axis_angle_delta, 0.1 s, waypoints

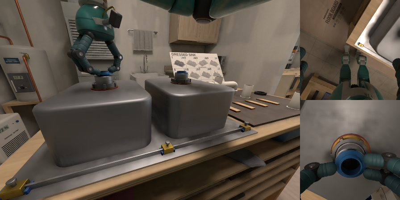R 472 -187 167, 1 1 -100, -22 97 0, 35, tips 0 -26 129, 12 25 130, -12 25 130. L 468 71 349, 0 0 -100, 0 -100 0, 126, tips 0 75 145, 12 -74 147, -12 -74 147. Base. Head -46 20. Camera 172 -67 197, 65 -67 -34, -72 -70 0

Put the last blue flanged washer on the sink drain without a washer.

right position: 0.0 0.0 -0.4; rotation: -0.66 0.74 -0.12 0.4; gripper: 2.0; thumb: 0.0 0.3 -0.1; index: 0.0 -0.1 -0.1; middle: 0.0 -0.1 0.0
left position: 0.0 0.0 -0.1; rotation: 0.94 -0.24 -0.25 0.2
base: 0.0 0.0 0.0
head: 0.4 -0.2
